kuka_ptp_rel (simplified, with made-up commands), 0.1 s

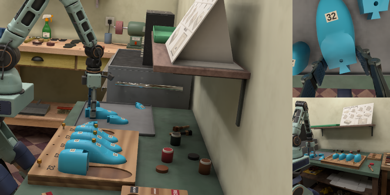R joints -8 25 18 127 -15 30 21, 372 156 34, 0 0 -100, 29 -96 0, 66. Torso joints 292. Base. Camera 593 -1533 573, 2 97 -26, 100 0 8

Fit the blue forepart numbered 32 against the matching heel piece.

PTP_REL {A1 0.05, A2 -0.03, A3 0.01, A4 0.00, A5 0.03, A6 0.02, A7 -0.07}
GRIP(55.5)
